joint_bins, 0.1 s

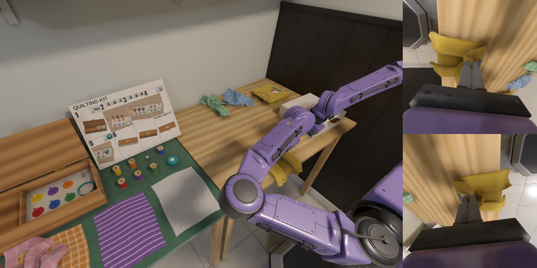R joints 140 27 57 118 -50 -65 7, 444 -35 120, 30 15 -94, -95 4 -30, 4. L joints 105 45 91 123 -59 -101 21, 444 86 120, 30 -12 -95, 95 4 30, 4. Torso joints 590. Base. Camera 117 636 717, 63 -39 -67, -53 -84 -2

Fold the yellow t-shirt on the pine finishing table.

133 126 125 142 111 137 144 11 126 131 125 141 116 130 139 11 128 128 128 128
